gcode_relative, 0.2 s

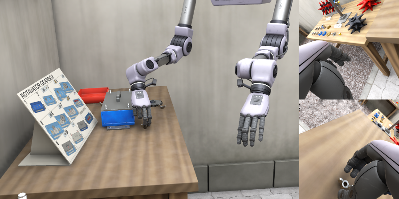R 493 -239 850, 0 0 -100, 71 70 0, 34, tips 15 23 124, 23 72 125, 5 71 125, -11 40 65, -27 38 59. L 596 243 917, 0 0 -100, -100 0 0, 96, tips 15 12 123, 26 -105 124, 5 -106 125, -16 -106 122, -40 -102 103. Base. Camera 1624 567 1369, -79 -54 -29, -55 83 -5

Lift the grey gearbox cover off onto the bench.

T1 G91 G1 X-8.2 Y-21.9 Z35.4 A0.0 B-0.1 C-10.1 S36.3
